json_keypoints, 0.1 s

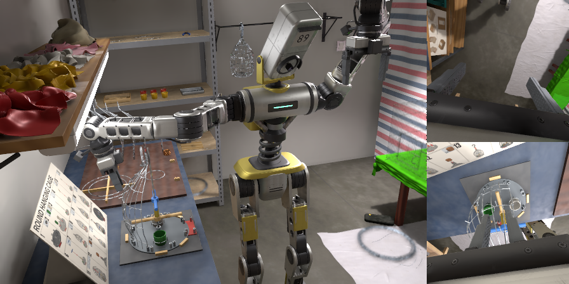R 214 -618 225, 1 21 -98, -100 2 -1, 27. L 379 136 532, 0 0 -100, 0 100 0, 110. Base. Camera 1303 -531 791, -90 20 -38, 24 97 -6
{"right": {"points": [212.2, -643.3, 342.3, 237.0, -618.3, 225.2, 190.2, -617.2, 224.9]}, "left": {"points": [379.0, 136.1, 651.9, 379.1, 201.0, 531.9, 379.0, 71.0, 532.0]}, "base": [0.0, 0.0, 0.000]}

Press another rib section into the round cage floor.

{"right": {"points": [206.5, -665.5, 352.3, 230.0, -639.2, 235.2, 183.2, -640.6, 234.9]}, "left": {"points": [379.0, 135.7, 651.6, 379.1, 200.6, 531.6, 379.0, 70.6, 531.7]}, "base": [-0.2, 0.0, 0.000]}
